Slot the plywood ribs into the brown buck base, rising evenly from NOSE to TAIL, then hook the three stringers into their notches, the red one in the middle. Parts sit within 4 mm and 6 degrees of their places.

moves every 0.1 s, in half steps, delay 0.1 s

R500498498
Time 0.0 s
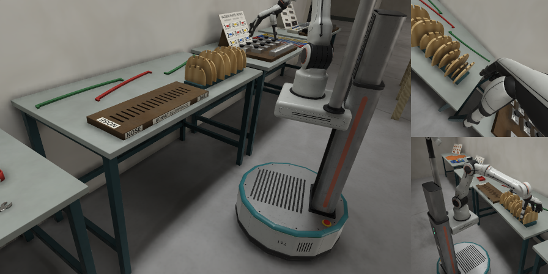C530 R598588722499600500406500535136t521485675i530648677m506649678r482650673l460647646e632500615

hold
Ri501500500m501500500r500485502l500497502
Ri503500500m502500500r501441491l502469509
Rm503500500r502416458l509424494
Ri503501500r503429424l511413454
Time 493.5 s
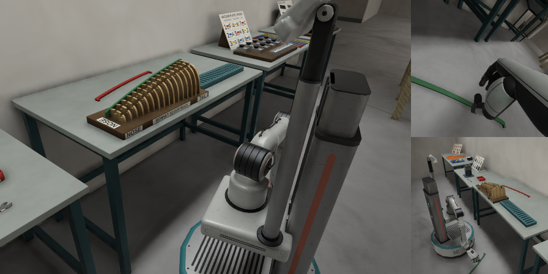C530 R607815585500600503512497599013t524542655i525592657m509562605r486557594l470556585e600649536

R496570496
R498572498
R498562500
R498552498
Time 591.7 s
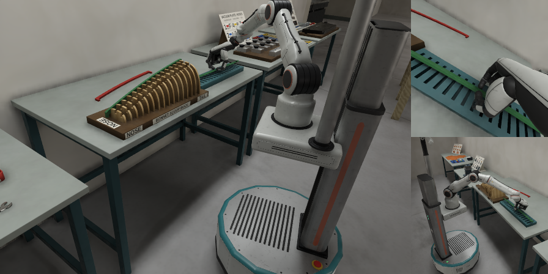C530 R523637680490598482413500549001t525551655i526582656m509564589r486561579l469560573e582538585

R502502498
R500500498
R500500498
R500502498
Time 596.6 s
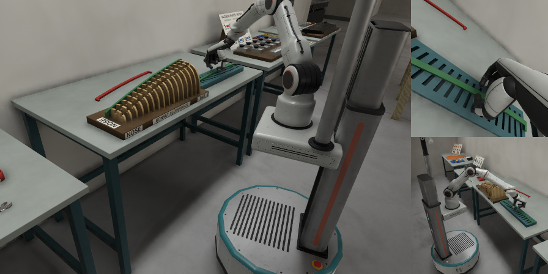C530 R522635679503600499418503556013t525542654i525592657m509561605r486557594l470555584e579526575

R502504498
R502504498
R502504498
R500504498
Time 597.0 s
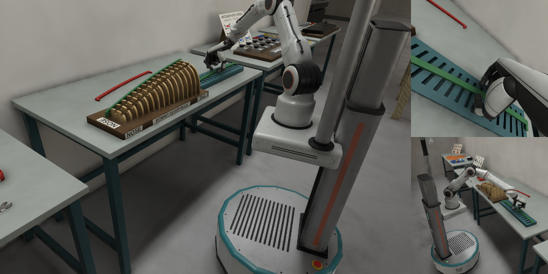C530 R522637679503600499418503557013t525542654i525592657m509561605r486557594l470555584e579527576

R500504498
R500504498
R502504498
R502504498
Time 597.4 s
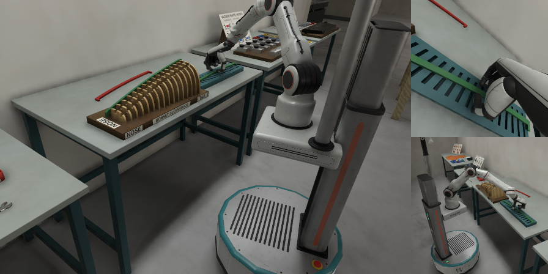C530 R522638679503600499418503557013t525542654i525592657m509561605r486557594l470555584e578527576

R502504496
R500504496
R500498498
hold
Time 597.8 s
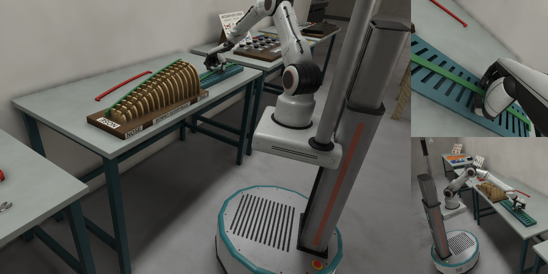C530 R522639679503600499418503557013t525542654i525591656m509561605r486557594l470555584e578528576

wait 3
Ri499500501
R502498496t500502500i500498501
R502500496t499505500i500496500
R502502496i501495500
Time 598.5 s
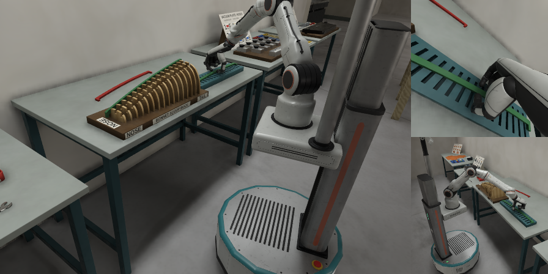C530 R522639679503600499418503557012t525543654i525591657m509561605r486557594l470555584e578528576

hold
Rt500499500i500499500
Rt501501499i500498499m500500497r500501497l501501498
Rt501504498i501495498m500500495r500500496l501501496
R502500498t501507497i501493497r500500496
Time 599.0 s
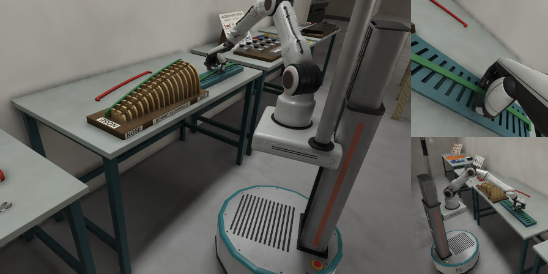C530 R522639679503600499418503557007t524546654i525586656m509561604r486557593l470555584e578528576

Rt501507498i501494498m500500495r500500496l501501496
Rm500500496r500500496l501501496
Ri501495499m500500496r500501496
Rt500506498i501494498m500500496r500501496l500501497
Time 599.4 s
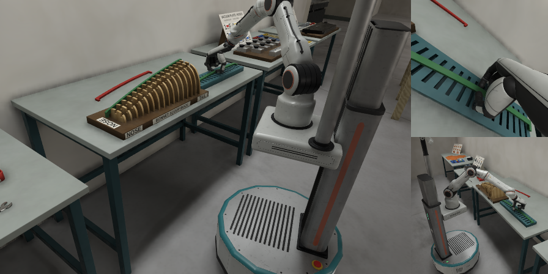C530 R522639679503600499418503557002t525549653i526583655m509562597r486557587l470557578e578528576

Rm500500496r500501496l500501497
Rt500507498i501493498m500500496r500501496l500501497
Rm500501496r499501496l500501497
hold
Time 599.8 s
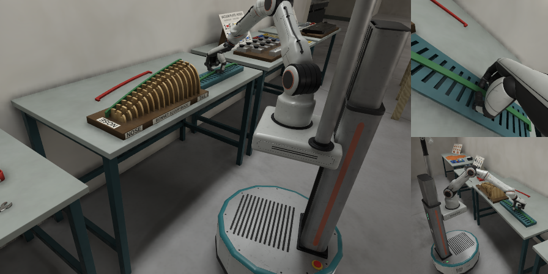C530 R522639679503600499418503557002t525549654i526583655m509562593r486558583l470558575e578528576

Ri501493497m500502498r499502498l500501499
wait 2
R500498498
R502496498
R502494498
R500490498
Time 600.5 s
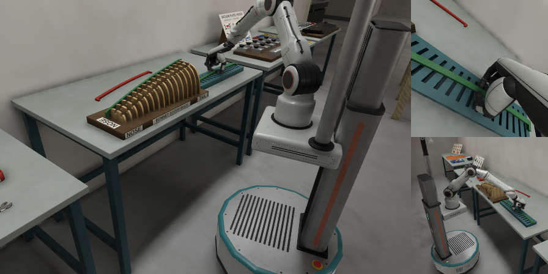C530 R522639679503600499418503556003t525549654i526583656m509564589r485560580l469559573e578528576

R500486498
R500486498
R502486498t501508497i501492496r500501499
R502486498
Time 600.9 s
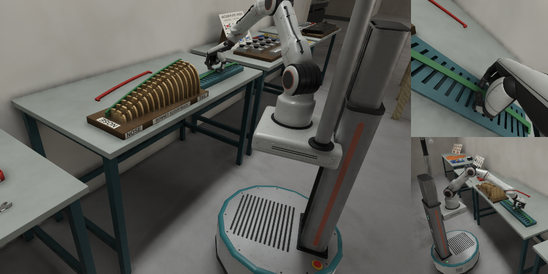C530 R522637679503600499418503557002t525550654i526583656m509564589r485560580l469559573e579527576

R502488498
hold
R500496496
hold
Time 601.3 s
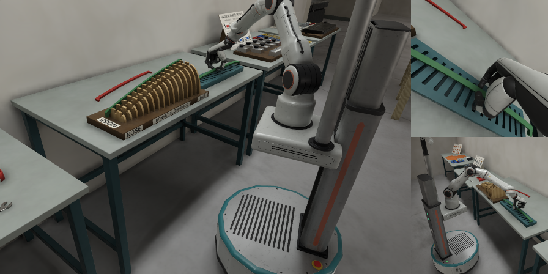C530 R522636679503600499418503557002t525550655i526583656m509564589r486561580l469559573e579526575

hold
hold
R502488498
R502476498
R504466492502500504500
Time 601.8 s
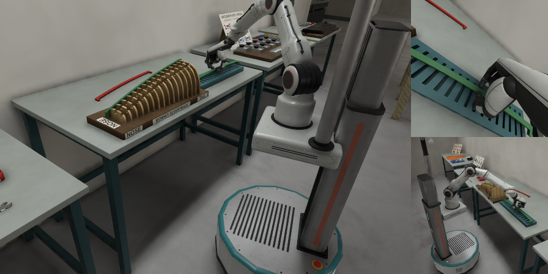C530 R522635678503600499418503556002t525550655i526583656m509564589r486561580l469559573e579526575

R505464486505500510500
R509466479509498514500
R511466475511498517500
R512462471511496523500
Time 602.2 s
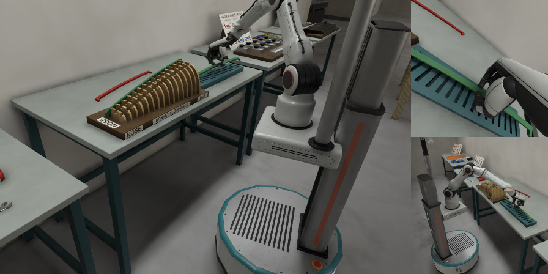C530 R523628676497600503417496556002t525550655i526583656m509564589r486561580l469559573e582521570

R514460467511496525500
R516460465514496527500
R516464463516496529500
R514478465516496531500
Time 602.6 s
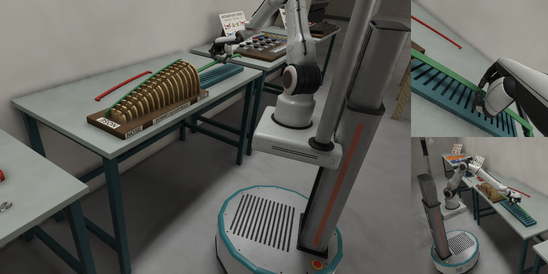C530 R525619670479597513419475552002t525550655i526583656m509564589r486561580l469559573e588513561

R512492469516494531500
R515500473516494531500
R514504471516496533500
R512506471516496533500
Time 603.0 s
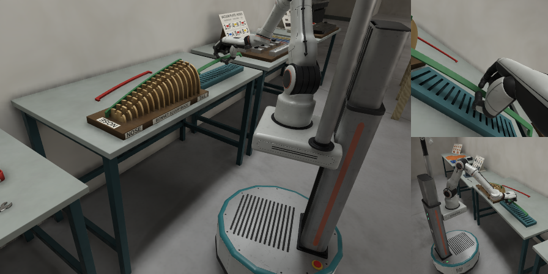C530 R527616664457587525426450545002t525549655i526583656m509564589r486561580l469559573e592511559

R512508471518494533500
R512508471518494533500
R510508471516494533500
R510508471518494533500
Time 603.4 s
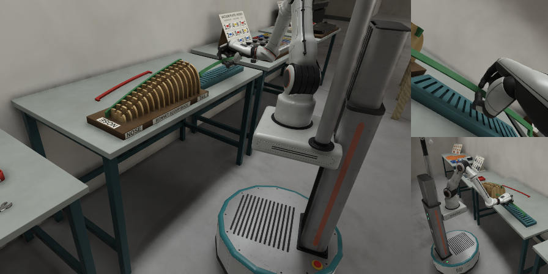C530 R530616658435567536441426533002t525549655i526583656m509564589r486561580l469559573e596516567

R511508473518492533500
R507510478516492531500
R505514484516494531500
R501516490514494529500
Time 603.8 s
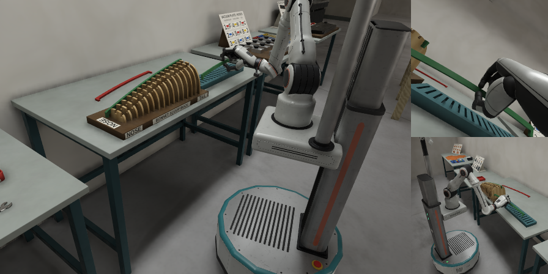C530 R531616654421546541459411520002t525549655i526583656m509564589r486561580l469559572e598527579

R502518494513494525500
R500516496511494521500
R498516496509496520500
R498512498507496516500
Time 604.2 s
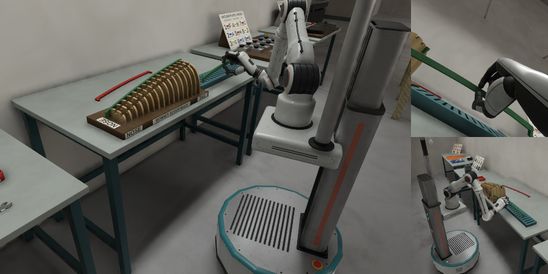C530 R532619653414529542473404511002t525549655i526583656m509564589r486561580l469559572e598537586

R498508498507496512500
R500510496
R500514496502500504500
R500514498
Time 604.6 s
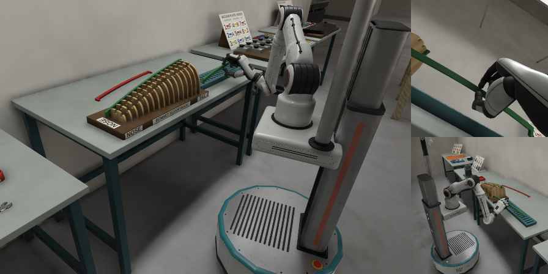C530 R531621653411520541481402506002t525549655i526583656m509564589r486561580l469559572e597545592

R498514498
hold
R500502498
hold
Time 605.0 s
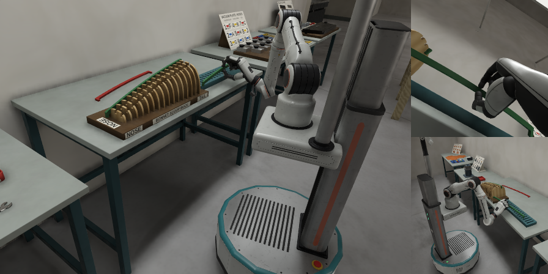C530 R531624653411519542482402506002t525549655i526583656m509564589r486561580l469559572e597547593

hold
hold
R500502498
R502506500502498502500
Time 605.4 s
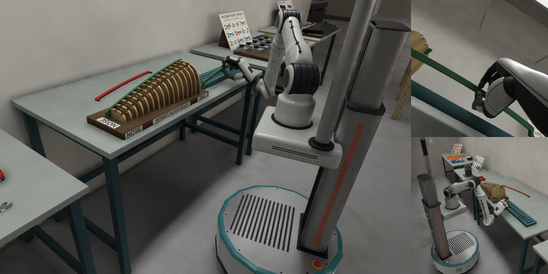C530 R531624653411519542482402506002t525549655i526583656m509564589r486561580l469559572e597547593

R502508500
R500510498
R500510496502500500500
R500510498
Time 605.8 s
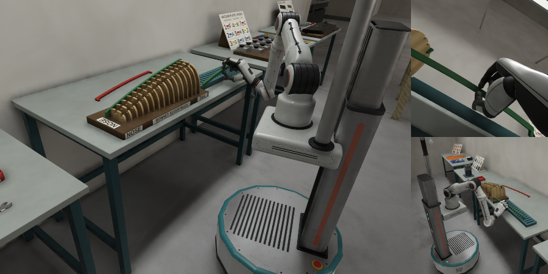C530 R531626653411517541483402505002t525549655i526583656m509564589r486561580l469559572e597551594

R500508500
R500508498
R500508498t499508496
R500508498
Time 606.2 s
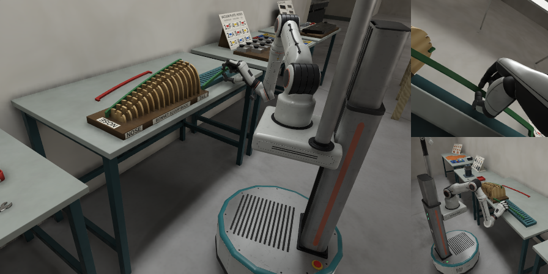C530 R531628653411517541483402504002t525549655i526583656m509564589r486561580l469559572e597552595

R500504498
R500502498
R500502498
R500504498
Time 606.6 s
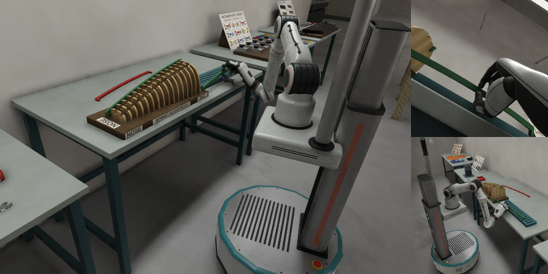C530 R531630653411517541483402504002t524550655i526583656m509564589r486561580l469559572e597554596

hold
R500498498
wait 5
Rt500506498i501493497
Rt500502499i500498499
Rt500499500i500501500
Rt500498500i500502500
Rt500497500i500502500
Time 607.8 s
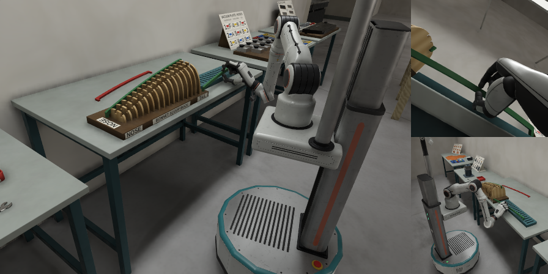C530 R531630653411517541483402504003t524549654i525584656m509564589r486561580l469559573e597554596

Rt500497500i500503500
Rt500497500i499503500m500499505r500499502l501498503
Rm500498510r501495505l501497504
Rm500498511r500497509l501497508
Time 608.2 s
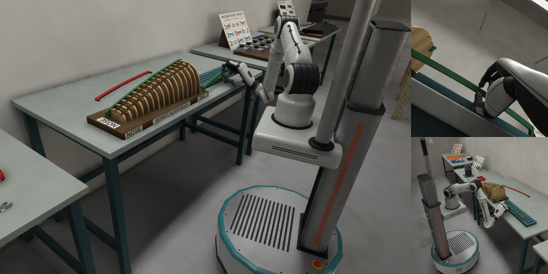C530 R531630653411517541483402504008t524546654i525587656m509562594r486559582l469557575e597554596

Ri500501500m500500509r500499505l500499505
Rm500500503r500500504l500499503
R502498498m499500503r500500503l500500502
R504498496m499500503l501500502
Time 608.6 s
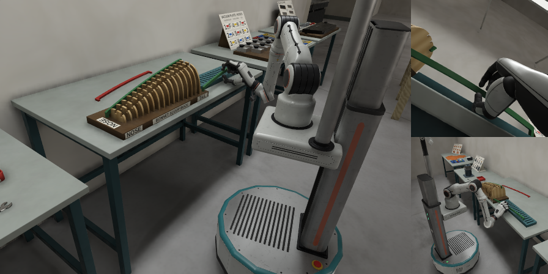C530 R531630653411517541483402504009t524545654i525588656m509562602r486557588l469556580e597554596

R508498494r500500503l501500502
R510498493r500500503l501500503
R512498493r500500503
R518498491t500499500i500501500
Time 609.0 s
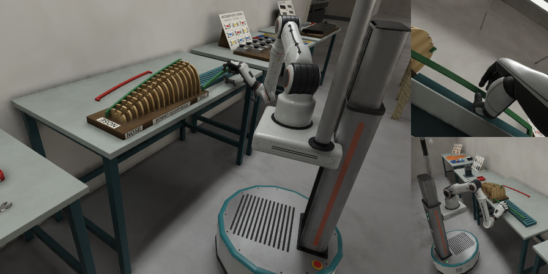C530 R533630652411517541483402504009t524545654i525589657m508561605r486557592l470555583e598554596

R527492484l500500501
R533484482
R531466484t500499500
R525446487
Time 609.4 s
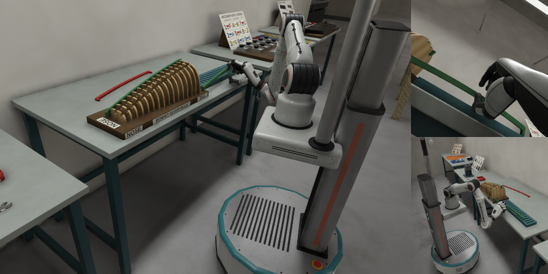C530 R539628650411518542483402505010t524544654i525590657m508562605r486557594l470555585e602551595

R516422491
R508404496
R502396498
R500396498
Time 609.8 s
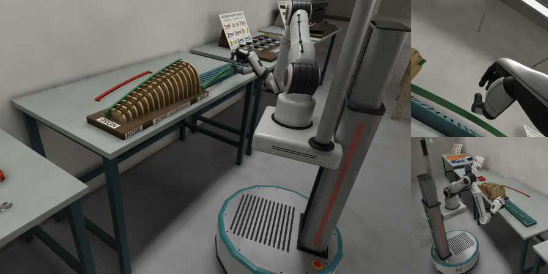C530 R542610648411518541482402505011t524544654i525590657m508562605r486557594l470555585e604538587

R500402498
R500412498
R500428498
R498446498
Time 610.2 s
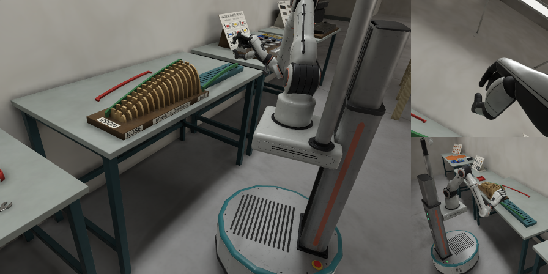C530 R542589648411518541482402505011t524544654i525590657m508562605r486557594l470555585e603522574

R498470498
hold
hold
hold
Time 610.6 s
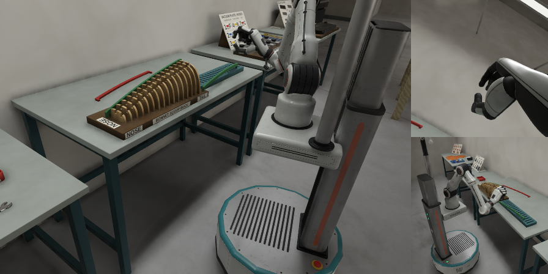C530 R542584648411518541483402505011t524544654i525590657m508562605r486557594l470555585e603518569

hold
hold
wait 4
R496498498
R494494500
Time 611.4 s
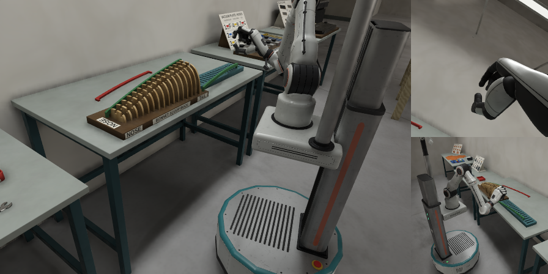C530 R542584648411517541483402504011t524544654i525590657m508562605r486557594l470555585e603518569

R492490502502502498500
R488486503502504498500
R484484505502504498500
R480480507502506498500
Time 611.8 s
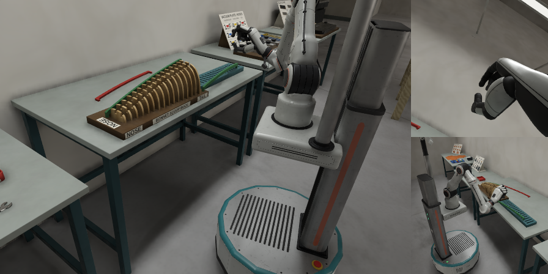C530 R540582649411518543482402504011t524544654i525590657m508562605r486557594l470555585e602517568

R478476507502506498500
R474474505502508496500
R472472508504508494500
R468470506504508494500
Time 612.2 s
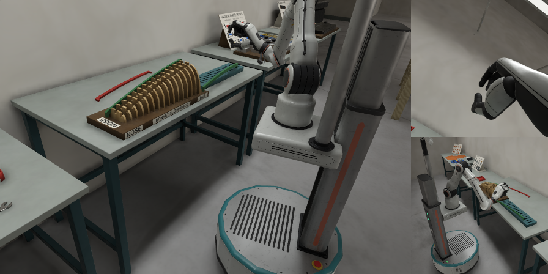C530 R534576652414520548479402503011t524544654i525590657m508562605r486557594l470555585e598513563

R468468506504510496500
R466466504504512494500
R464464504504512492500
R462464502504512492500
